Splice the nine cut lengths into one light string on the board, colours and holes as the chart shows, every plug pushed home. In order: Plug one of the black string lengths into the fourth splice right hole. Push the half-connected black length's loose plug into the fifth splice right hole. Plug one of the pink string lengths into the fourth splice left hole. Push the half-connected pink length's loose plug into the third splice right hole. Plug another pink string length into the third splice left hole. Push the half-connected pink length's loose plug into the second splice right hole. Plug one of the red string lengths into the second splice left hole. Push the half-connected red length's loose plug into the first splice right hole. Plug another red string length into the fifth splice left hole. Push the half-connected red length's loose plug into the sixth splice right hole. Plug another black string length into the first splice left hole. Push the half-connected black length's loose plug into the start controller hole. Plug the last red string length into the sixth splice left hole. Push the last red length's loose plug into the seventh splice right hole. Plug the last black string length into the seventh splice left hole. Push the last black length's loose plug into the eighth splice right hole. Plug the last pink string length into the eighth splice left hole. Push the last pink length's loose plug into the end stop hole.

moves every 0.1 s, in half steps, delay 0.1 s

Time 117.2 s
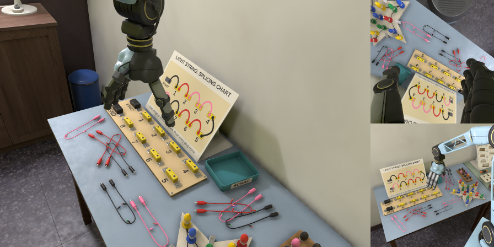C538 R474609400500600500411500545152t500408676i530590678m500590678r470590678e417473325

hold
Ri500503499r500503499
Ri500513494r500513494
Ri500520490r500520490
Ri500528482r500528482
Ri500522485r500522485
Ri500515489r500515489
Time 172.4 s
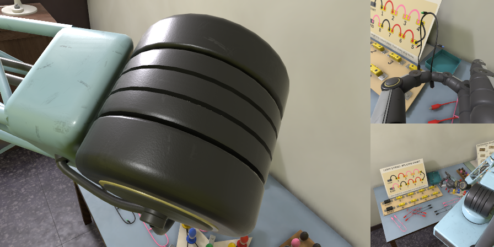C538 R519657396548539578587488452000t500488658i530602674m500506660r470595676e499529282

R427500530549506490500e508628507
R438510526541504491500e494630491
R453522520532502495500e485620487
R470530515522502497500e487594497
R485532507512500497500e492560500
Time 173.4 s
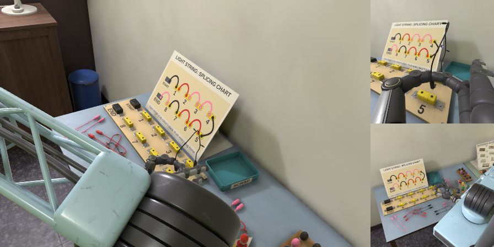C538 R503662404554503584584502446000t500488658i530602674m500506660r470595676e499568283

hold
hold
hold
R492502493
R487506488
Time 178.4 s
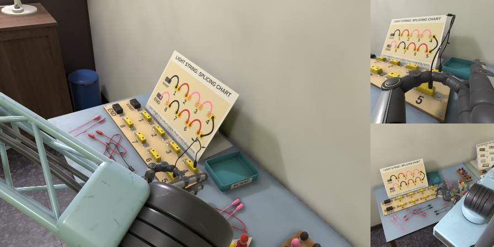C538 R503668402554503584584502446000t500488659i530602674m500506660r470595676e498573283

R500500500
hold
hold
hold
Rt500517488m500474481r500501500
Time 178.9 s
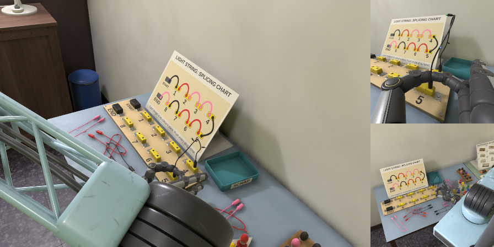C538 R503668402554503584584502446000t500488659i530602674m500506660r470595676e498573283

Rt500509492i500509494m500485488r500510495
Rt500497498i500518488m500503497r500523486
Rt500490501i500522483m500513500
Rt500489501i500519485m500515501r500517488
Rt500492501r500512491
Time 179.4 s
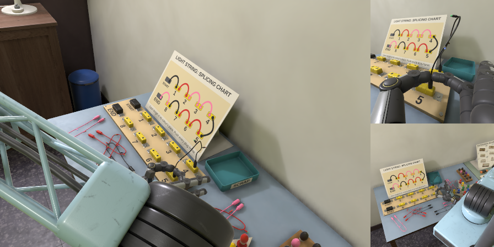C538 R503668402554503584584502446009t500482658i530619662m500515659r470617663e498573283

Ri500505496m500505501
Ri500502498
hold
hold
hold
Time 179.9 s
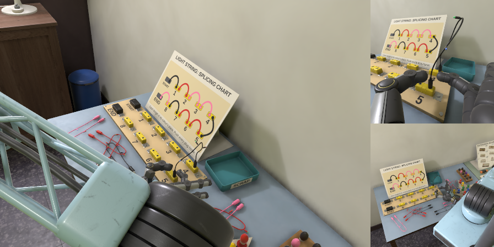C538 R503668402554503584584502446018t500478658i530624657m500520660r470625657e498573283

R497500497
R494498491
R490492484t500501500
R488482480
R485470479
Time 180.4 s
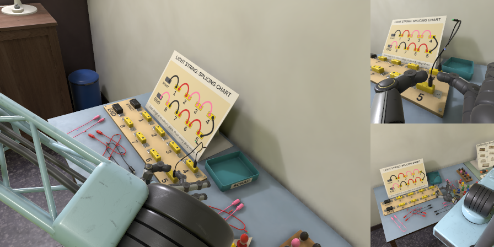C538 R501667399554503584584502446018t500478658i530625657m500520660r470625657e497572282

R485458479
R485448479
R488448482500500500500
R494470489
hold
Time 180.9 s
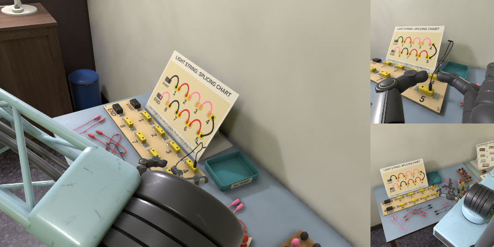C538 R498655394554503584584502446018t500479658i530625657m500520660r470625657e497561276

hold
hold
R495478497497500523500
R492458491494502546500e502394489
R490450490491504555500
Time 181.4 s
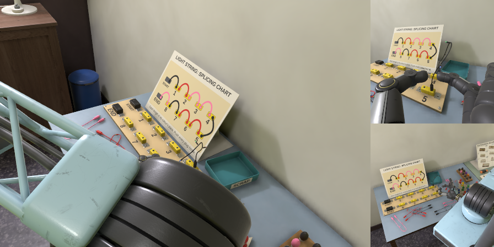C538 R497652393553511584583511446018t500479658i530625657m500520660r470625657e497556276

R488454490491506555500
R490462490491508555500
R487472488491510555500
R487482486489514554500
R487490486487516554500
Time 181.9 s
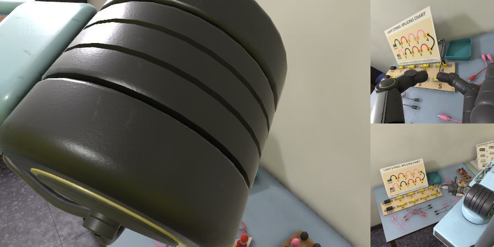C538 R494643390546543578563547438018t500479658i530625657m500520660r470625657e495523276

R485494487487518552500
R485494487485520552500
R487496486484522550500
R487496486484524548500
R487496486481526547500
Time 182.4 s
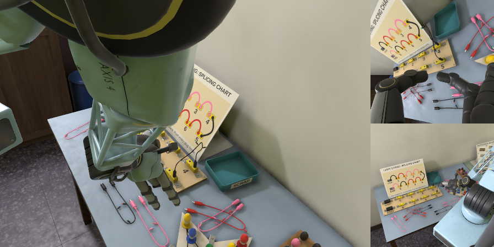C538 R489643385530573562517560422018t500479658i530625657m500520660r470625657e489493286

R487496488479528545500
R487498488477530544500
R487500488477532544500
R490508490476532540500
R492520491475530536500
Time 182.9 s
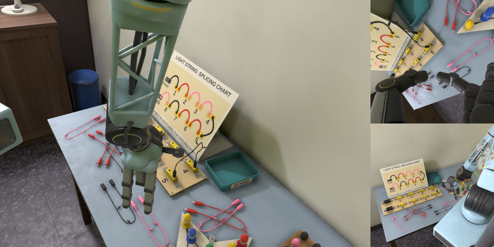C538 R484643381512590542474544414018t500479658i530625657m500520660r470625657e485477303

R492532493476528532500
R495542495477526525500
R497548495476524523500
R497558497476522522500
R497568497478522519500
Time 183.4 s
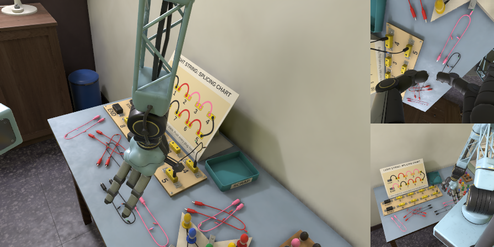C538 R482653379495597523443516419018t500479658i530625657m500520660r470625657e488473331

R499576494479520517500
R499580494480516512500
R497570497486512509500
R498538498
hold
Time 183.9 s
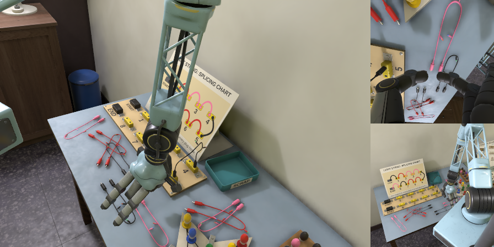C538 R481672378484598510430495429018t500479658i530625657m500520660r470625657e495488356

hold
R500500502498500498500
hold
hold
hold
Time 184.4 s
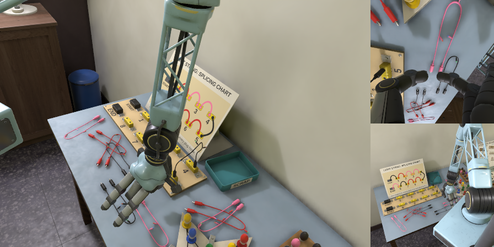C538 R481673378484598509430495429018t500479658i530625657m500520660r470625657e495489359

R502524491500496500500
R503548485500492502500
R503552487
R503542493500498500500
R500532500
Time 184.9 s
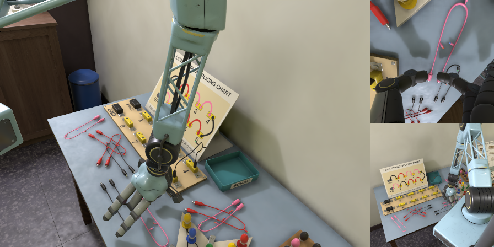C538 R482681376483598508433495426018t500479658i530625657m500520660r470625657e499497358

R498526500
hold
R500504500
hold
hold
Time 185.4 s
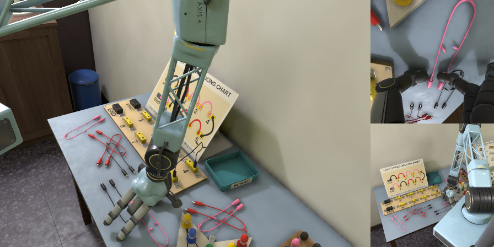C538 R481686376484598508433495426018t500479658i530625657m500520660r470625657e502503358

hold
R500500500
R500504500
R500506500
R500504500
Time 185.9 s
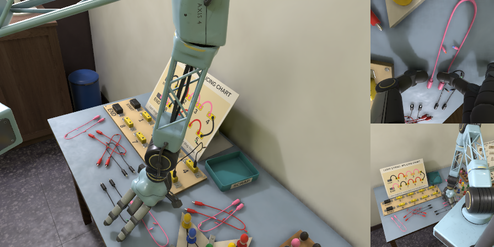C538 R481686376484598508433495426017t500479658i530625657m500520660r470625657e502503358

R500504498
hold
Rt500499501
hold
Rt500500501m500498500
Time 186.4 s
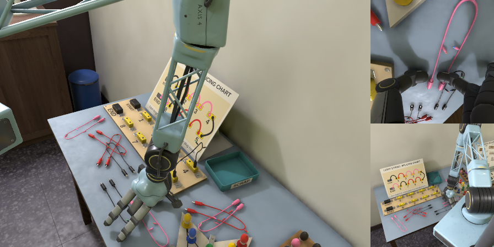C538 R481687376484598508433495426017t500479657i530625657m500520660r470625657e502504357

R494502501t500504501m500495500
R489502504m500495500
R489502506m500495500
R493502504t500503501m500495500
Rt500503501m500495500
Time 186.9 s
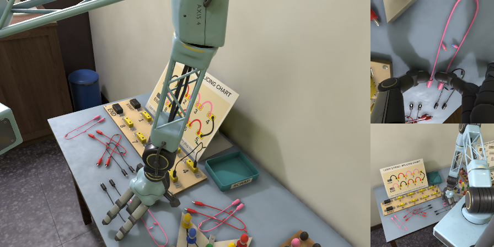C538 R480687376484598508433495426008t500483657i530625657m500514660r470625657e502504358

Rm500495500
Rt500504500m500495500
Rt500504500m500495500
Rt500504500m500495500
Rt500499500m500494499
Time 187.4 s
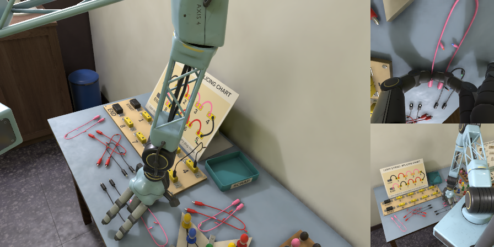C538 R480687377484598508433495426000t500487658i530625657m500508661r470625657e502504358

R500492500t500502498i500498502m500494496r500498502
R500478500t500503498i500496504m500494496r500497503
R498460500i500495504m500495496
R498446500t500505498m500494497r500496503
R500436502i500496503m500493496r500495504
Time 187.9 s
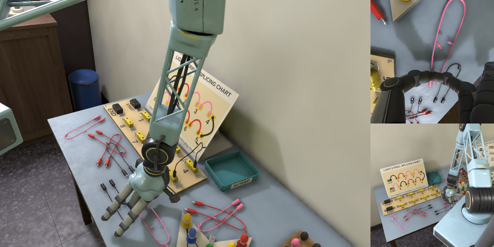C538 R480680376484598508433495426000t500487658i530620661m500506660r470622659e500499358

R500434500t500505497i500493506r500495504
R500456500t500506497i500492506m500491495r500493505
Ri500494504
Ri500499501m500490494r500495503
Rt500507496i500496502m500489493r500493504
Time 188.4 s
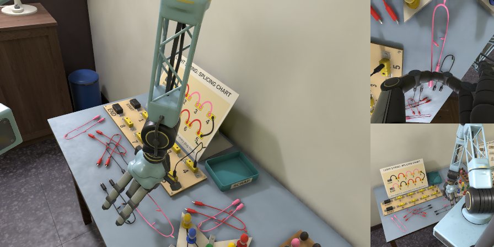C538 R480669377484598508433495426000t500487658i530611667m500507660r470613666e493486359

Ri500494504m500488493r500492505
Rt500508495i500495503m500488492r500492505
R500500500i500493504m500487492r500492505
Ri500494504r500492504
Ri500493504r500493503
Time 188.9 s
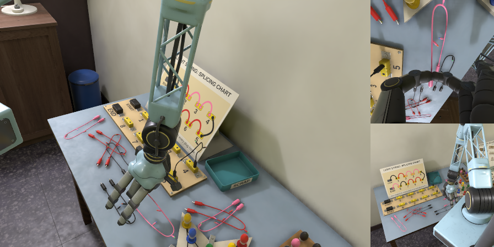C538 R480669377484598508433495426000t500487658i530605671m500506660r470602673e493486359

Ri500495503r500494503
Ri500498501
Ri500498501
hold
Rr500499500
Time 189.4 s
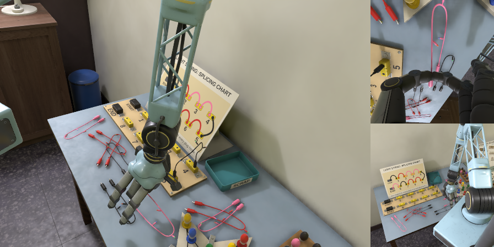C538 R480669377484598508433495426000t500487658i530599675m500506660r470595676e493486359

Ri500499500
hold
Ri500498500
Ri500497501
Ri500497501
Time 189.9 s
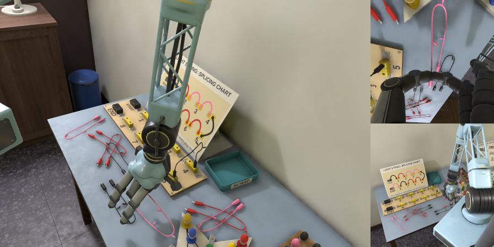C538 R480669377484598508433495426000t500487658i530597675m500506660r470594676e493486359

hold
hold
hold
hold
Ri500513493r500512494
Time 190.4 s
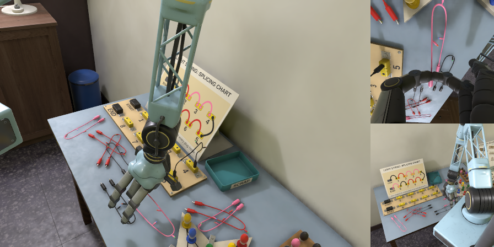C538 R480669377484598508433495426000t500487658i530595676m500506660r470594676e493486359

Ri500516491r500516491
Ri500516491r500516491
Ri500515490r500516490
Ri500514490r500514490
Ri500512491r500513490
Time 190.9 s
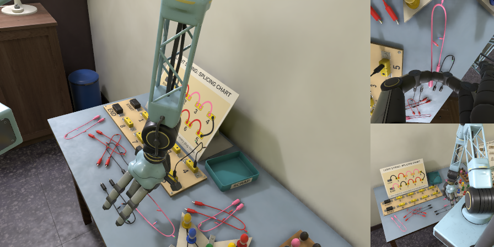C538 R480669377484598508433495426000t500487658i530615665m500506660r470616664e493486359

Ri500509493r500509492
hold
hold
R498476502492500481500
R495452505482500463500e442442584
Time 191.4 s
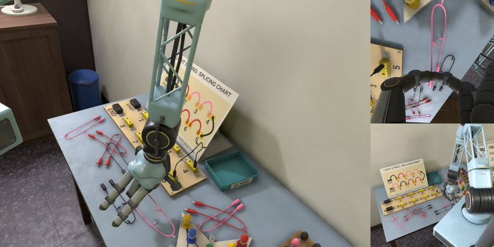C538 R480669376485599507432495426000t500487658i530625657m500506660r470623658e493486359

R490434508476500456500e422432603
R491426506473500453500e413436599
R496416501476500454500e410438579
R494408501477500458500e414438555
R497404505478500464500e407436551
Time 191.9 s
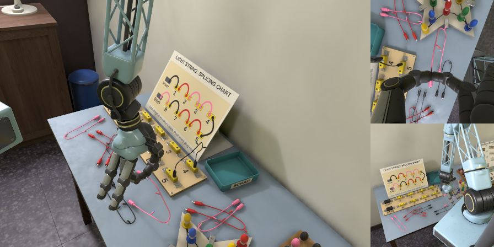C538 R479649377525596488433508426000t500487658i530625657m500506660r470623658e475469379

R504400509481500469500
R510396518485500477500
R515394523486500483500
R522394526487500488500
R526396527488500492500
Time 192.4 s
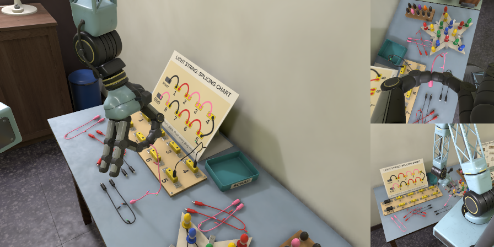C538 R482622381545586475436512424000t500487658i530625657m500506660r470623658e447449386

R527396529490500492500
R527396529490500494500
R523402532488498492500
R513414534483498489500
R498434539476498485500
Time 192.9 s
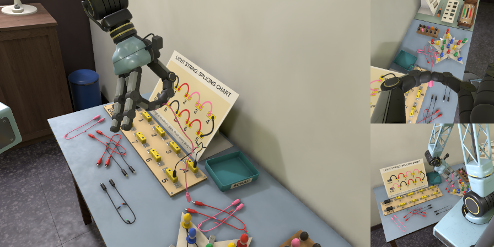C538 R489594388551580468438509422000t500487658i530625657m500506660r470623658e426434374

R481454545467496480500e492516547
R465478544462496475500
R453500541460498474500
R444518533460498474500
R439536519462498477500
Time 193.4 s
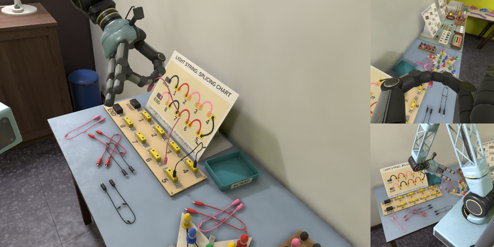C538 R480587399566553447441494420000t500487658i530625657m500506660r470623658e423443395

R435550504469498480500
R434566488476498485500
R434576479481500490500
R444582477486500493500
R457586481489500494500
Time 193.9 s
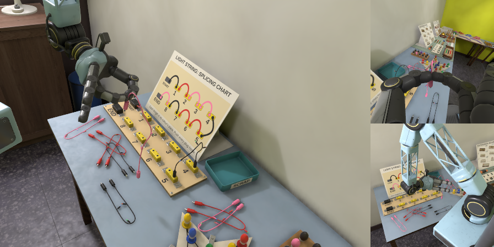C538 R465602397572533439440485421000t500487658i530625657m500506660r470623658e422462420

R475586489
R492584500496502499500
R510580510e522586544
R527578519
R536574525
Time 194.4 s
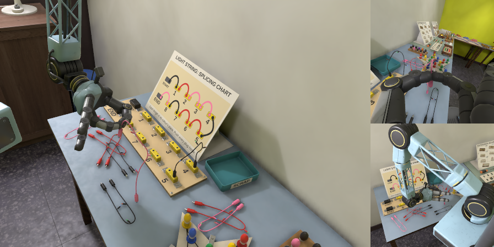C538 R462625397573527437439482423000t500487658i530625657m500506660r470623658e423489439

R542570526
R553560528
R566550529
R576540529
R584532529
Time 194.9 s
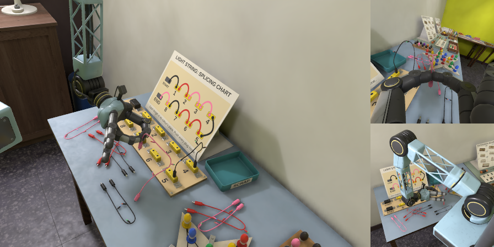C538 R476642404572527436439482423000t500487658i530625657m500506660r470623658e431506444

R590528528
R590526530
R590526530
R590526530
R590526530
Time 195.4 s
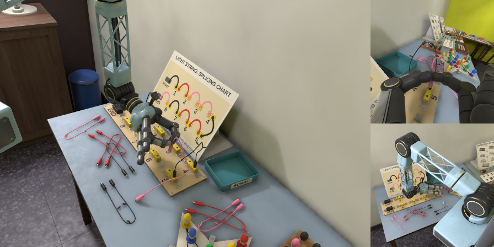C538 R501650412572527436439482423000t500487658i530625657m500506660r470623658e442515442

R585528527
R573532523
R557536518
R535542513
R520540506
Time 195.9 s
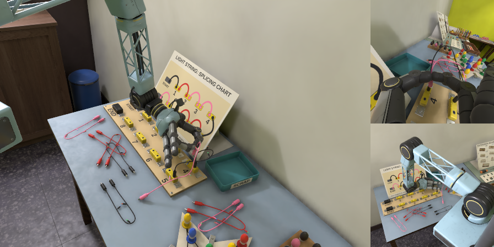C538 R520659418572527436439482423000t500487658i530625657m500506660r470623658e451526440

R507524503
hold
R498500500
hold
hold
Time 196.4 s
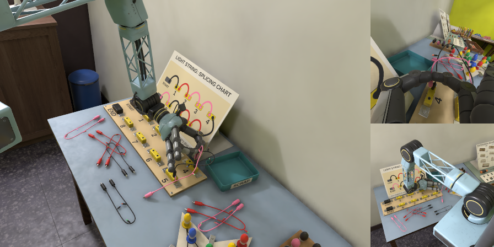C538 R522663419573528437439482422000t500487658i530625657m500506660r470623658e452532440

hold
hold
hold
hold
hold
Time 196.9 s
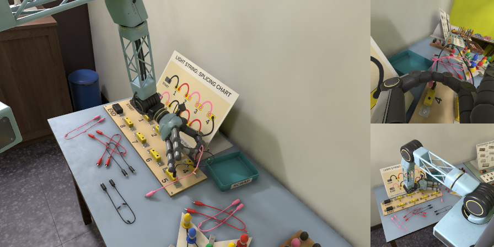C538 R522663419573528437439482422000t500487658i530625657m500506660r470623658e452532440

hold
hold
hold
hold
R493502506
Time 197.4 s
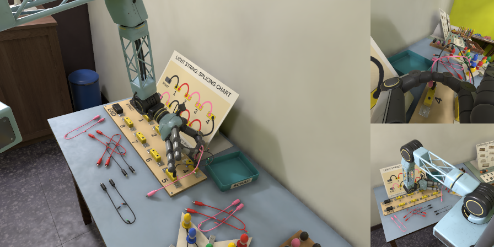C538 R522663419573528437440482422000t500487658i530625657m500506660r470623658e452532440

R486504509
R484506512
R486506511
R490508508
R491510506
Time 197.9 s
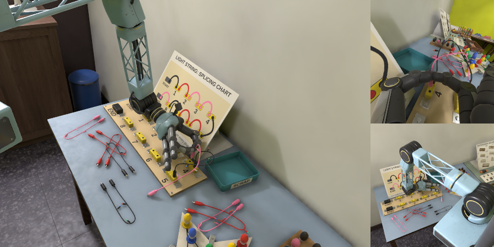C538 R518665421573528437440482422000t500487658i530625657m500506660r470623658e450533441

hold
R498502502
hold
hold
hold
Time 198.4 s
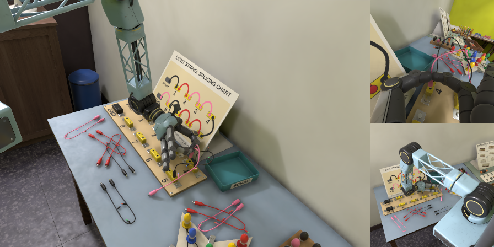C538 R517666422573528437439482422000t500487658i530625657m500506660r470623658e450535442

hold
hold
hold
hold
hold
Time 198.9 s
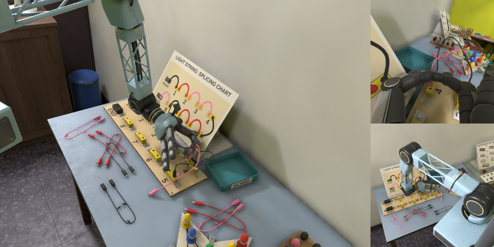C538 R517666422573528437440482422000t500487658i530625657m500506660r470623658e450535442

hold
hold
hold
hold
hold
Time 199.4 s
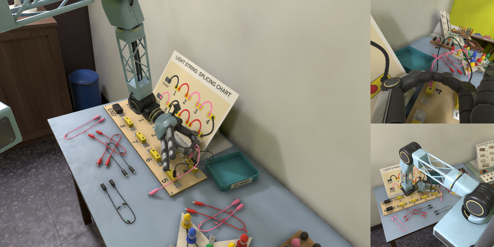C538 R517666422573528437440482422000t500487658i530625657m500506660r470623658e450535442

hold
R500502498
R500504498
R500504498
R502504498
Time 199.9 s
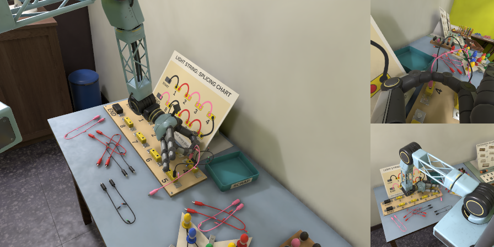C538 R517666422573528437439482422000t500487658i530625657m500506660r470623658e450535442

R502506498
R502506498
R502504498
R501504496
R501504496
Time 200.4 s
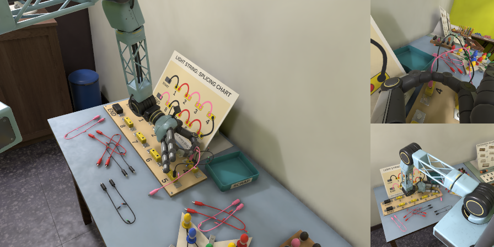C538 R518668421573528437439482422000t500487658i530625657m500506660r470623658e450536442

R502504498
R502504498
R502506498
R500500500
hold
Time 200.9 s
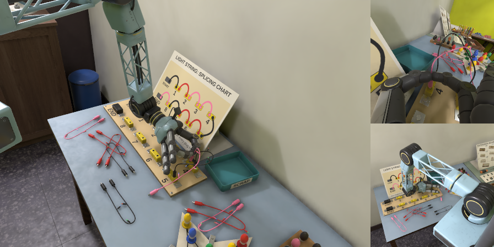C538 R518669421573528437439482422000t500487658i530625657m500506660r470623658e450537442

hold
Ri500502498r500504496
R500500500
hold
R498500500r500504496
